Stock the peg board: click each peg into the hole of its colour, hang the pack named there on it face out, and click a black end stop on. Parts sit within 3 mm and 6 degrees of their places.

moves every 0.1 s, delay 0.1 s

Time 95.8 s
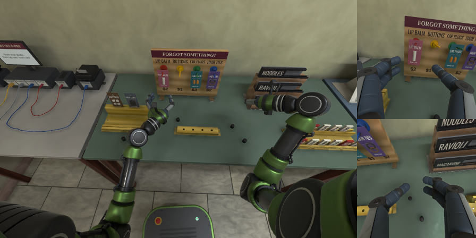C554 R588624364504571571600500495026t500478645i512521646m488521646e574649276 L478629377506500600600499494064t500541646i512460647m488460647e444657243 E497554

L438507485
L438507487
L437507489
L437507492500499501500
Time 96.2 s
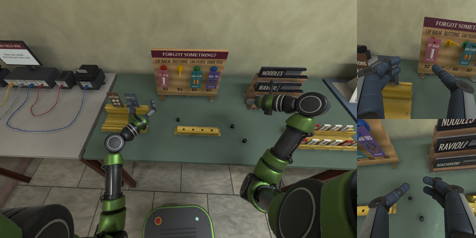C554 R588624364504571571600500495026t500478645i512521646m488521646e574649276 L457632372506500600600499494064t500541646i512460647m488460647e445656235 E497554

L436507496
L438507501
L439507506
L445507513
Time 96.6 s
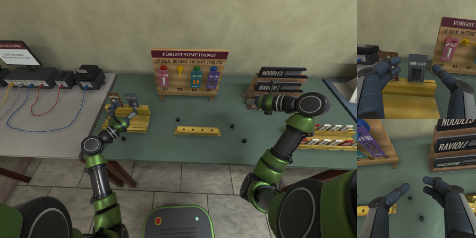C554 R588624364504571571600500495026t500478645i512521646m488521646e574649276 L438634371506500600600500494064t500541646i512460647m488460647e445657238 E497554

L453506519
L465504522
L476502521
L487501515
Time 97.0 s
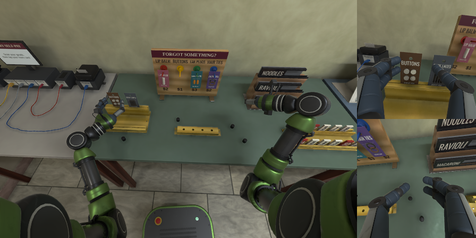C554 R585625364503571571600500496026t500478645i512521646m488521646e573651276 L417638375504500600600500496064t500541646i512460647m488460647e440658246 E497554

L494500509
hold
hold
hold
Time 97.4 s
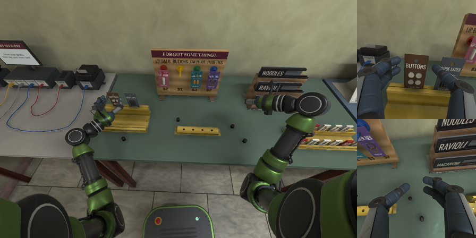C554 R585625364503571571600500496026t500478645i512521646m488521646e573651276 L415638378503500600600500497064t500541646i512460647m488460647e438657250 E497554

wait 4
L501500500
hold
hold
L500499499
hold
hold
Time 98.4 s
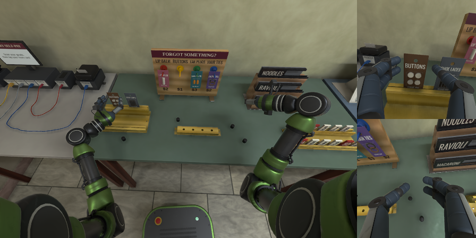C554 R585625364503571571600500496026t500478645i512521646m488521646e573651276 L415638379503500600600500497064t500541646i512460647m488460647e438657250 E497554

L499499502500501500500
L499499506
L499498510
L500499513
L500499511
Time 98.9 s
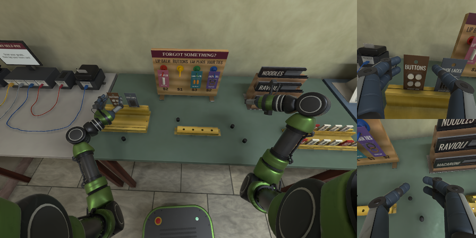C554 R585625364503571571600500496026t500478645i512521646m488521646e573651276 L415638381504500600600500496064t500541646i512460647m488460647e437657252 E497554

L500499509
hold
hold
hold
